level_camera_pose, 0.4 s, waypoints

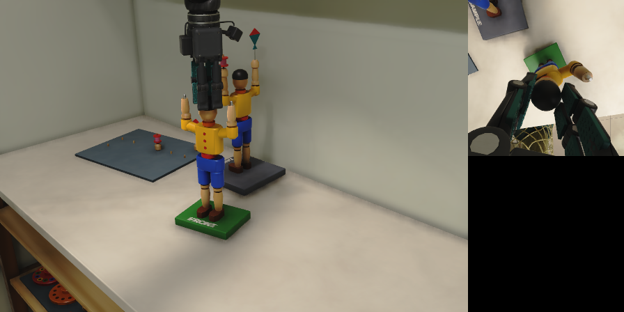R -65 298 1011, -1 100 0, 27 0 -96, 37. Base. Camera 598, -1 39 92, 100 3 0
R484574503499600500527500404037 B500500500

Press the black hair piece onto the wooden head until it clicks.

R484576503499600500527500404028
